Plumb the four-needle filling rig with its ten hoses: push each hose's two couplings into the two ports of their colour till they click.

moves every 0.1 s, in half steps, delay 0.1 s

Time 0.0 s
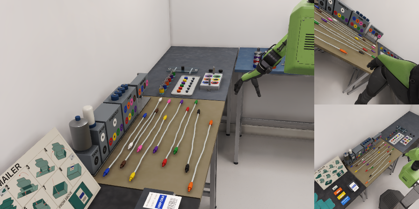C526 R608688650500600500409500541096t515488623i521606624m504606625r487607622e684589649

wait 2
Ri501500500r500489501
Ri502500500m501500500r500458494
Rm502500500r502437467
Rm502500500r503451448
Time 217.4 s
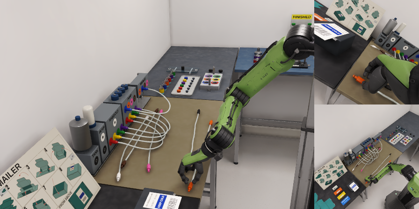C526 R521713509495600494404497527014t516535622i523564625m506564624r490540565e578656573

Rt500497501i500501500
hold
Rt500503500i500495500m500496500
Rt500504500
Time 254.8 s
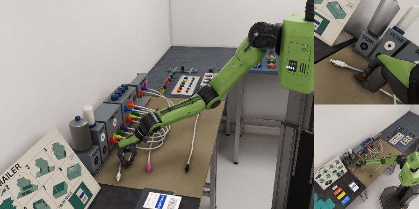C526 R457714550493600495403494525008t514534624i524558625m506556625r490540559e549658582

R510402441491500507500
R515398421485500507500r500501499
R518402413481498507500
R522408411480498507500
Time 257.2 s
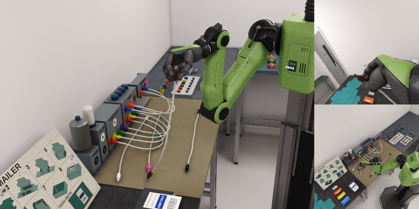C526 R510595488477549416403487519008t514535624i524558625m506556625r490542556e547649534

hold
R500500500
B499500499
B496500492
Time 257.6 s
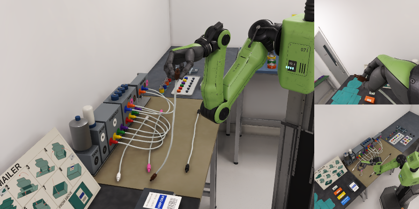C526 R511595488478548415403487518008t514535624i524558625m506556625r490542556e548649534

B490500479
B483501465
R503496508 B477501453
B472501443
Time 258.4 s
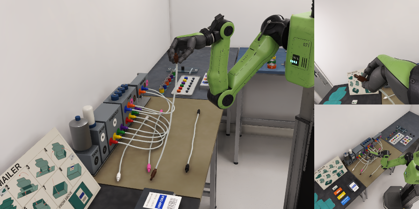C526 R514595531458549423410487541008t514535624i524558625m506556625r490542556e560649567

B463503424
B464502429
B467502433
B471502440
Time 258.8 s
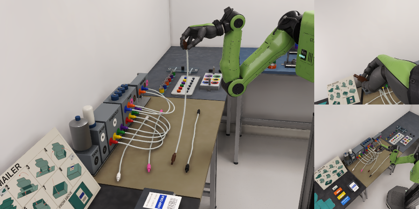C526 R526595570442548435422487561008t514535624i524558625m506556625r490542556e579649593

B476502449
B481501462
B487501475
R494502496 B494501488
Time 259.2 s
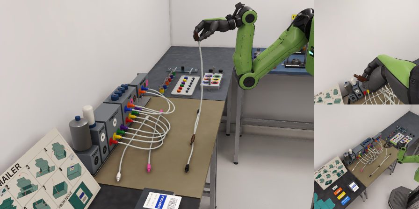C526 R540595594432548445432487572008t514535624i524558625m506556625r490542556e596649609

B503500496
R494502498 B515500497
B528500495
B540500492
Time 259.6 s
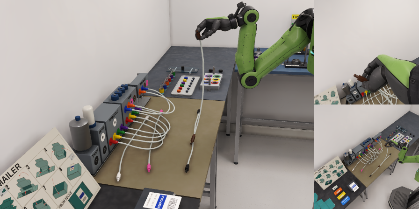C526 R540594596431548446433487573008t514535624i524558625m506556625r490542556e596649610

B549500489
B557499488
B562499488
B565499490
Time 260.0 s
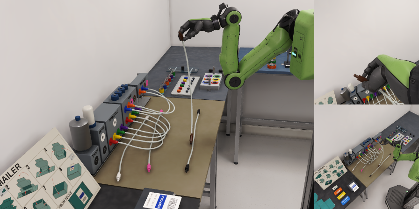C526 R520595598430549448435487575008t514535624i524558625m506556625r490542556e577649611

B564499491
B561499491
B554500493
B545500494
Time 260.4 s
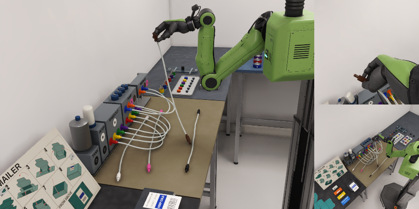C526 R493595601429549450437487577008t514535624i524558625m506556625r490542556e551649612

B534500494
B522500496
B510500499
hold
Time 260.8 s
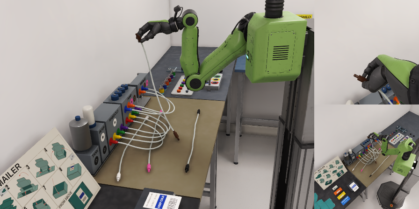C526 R478595602428549451438487578008t514535624i524558625m506556625r490542556e537649613

hold
hold
hold
hold
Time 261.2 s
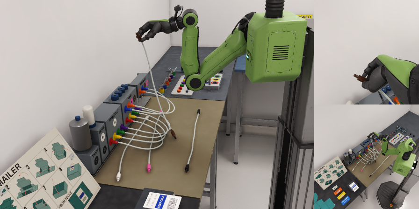C526 R479595603428548451439487578008t514535624i524558625m506556625r490542556e536649613

hold
hold
hold
hold
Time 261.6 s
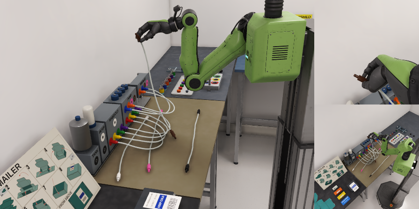C526 R479595602428549451438487578008t514535624i524558625m506556625r490542556e536649613

hold
R502512526500508498500
R504524556500518496500
R510536591501530492500
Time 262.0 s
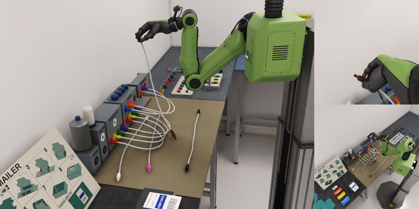C526 R479596604427549452440487579008t514535624i524558625m506556625r490542556e537649615

R512542613501536488500
R508550621501540486500
R502556618501540482500
R496564614502538476500
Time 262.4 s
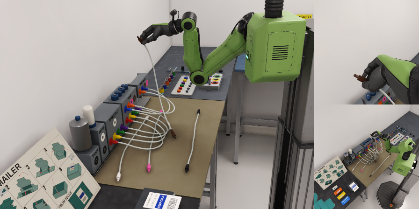C526 R480605626422555471460491591008t514535624i524558625m506556625r490542556e546651636

R491570610502536470500
R487582605500532466500
R487590597496530464500
R492598592495528462500
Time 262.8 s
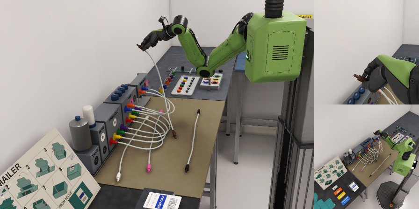C526 R479621650430570491483496599008t514535624i524558625m506556625r490542556e555648651

R498602586495526462500
R508604583495526462500
R519602581493526461500
R530600582493526461500
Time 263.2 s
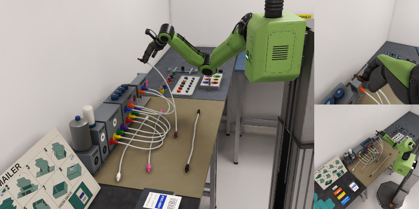C526 R479643669451587499503503600008t514535624i524558625m506556625r490542556e559647655

R541600579493526461500
R551596576494526464500
R558586568494526466500
R550566554496520472500
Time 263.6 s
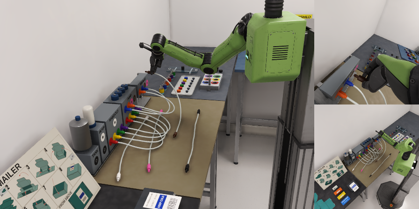C526 R487665686478597501523504597008t514535624i524558625m506556625r490542556e561646658

R538544535497514480500
R521522517
hold
hold
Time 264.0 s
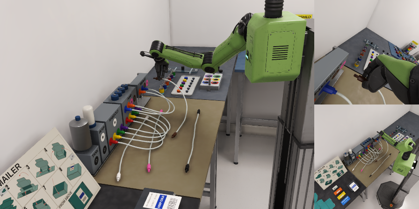C526 R496676694493600500534503594008t514535624i524558625m506556625r490542556e562646659

R502498498
hold
R498502500
R484522505496500502500
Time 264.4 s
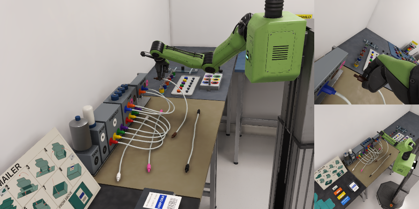C526 R496676694493600500534502594008t514535624i524558625m506556625r490542556e562646659

R467544510492498503500
R459554511490498503500
R457552509490498505500
R459534509492498505500
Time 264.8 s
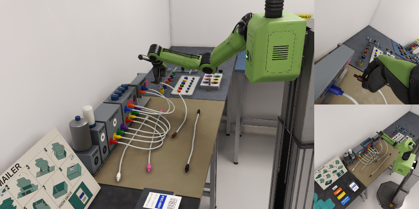C526 R491683696491599495533508594008t514535624i524558625m506556625r490542556e558646656

R463516510492498505500
R471502510494498504500
R480500507496500502500
R488498503498500502500
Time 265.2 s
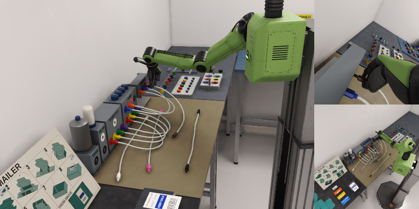C526 R483688698488599489532515594008t514535624i524558625m506556625r490542556e551642654

hold
hold
hold
hold
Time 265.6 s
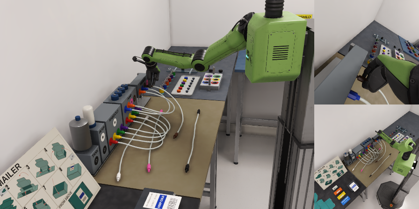C526 R482688698487598487532516593008t514535624i524558625m506556625r490542556e549641654

R490498499498500502500
R482494501
R484494501498500502500
R486496501
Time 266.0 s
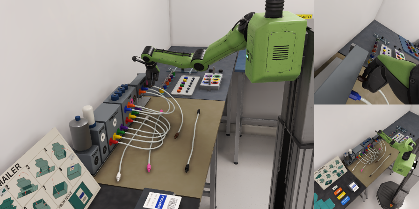C526 R481688698487598486532517593008t513535624i524558625m506556625r490542556e548640653

R488498501500500502500
hold
hold
R484496499500498504500t507537481i497481492m499482490
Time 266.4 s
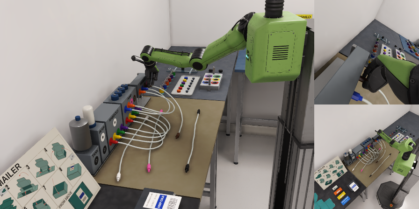C526 R480688699487598485532518593008t513535624i524558625m506556625r490542556e547639653

R474496500499498508500t509548468i495474487m498475484
R464494500499498510500t510549467i494473486r500501500
R458492497499498510500m498474483
R458492495t512548467i494472486m498473483
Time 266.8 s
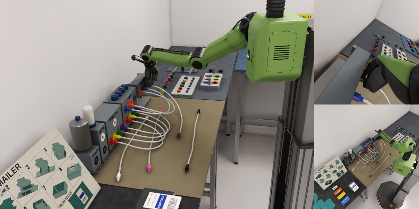C526 R479688699485598484532520593006t511536623i524558625m506557625r490543556e546638653

R466496496500498506500t511548467
hold
hold
R478496497502496502500t512548469
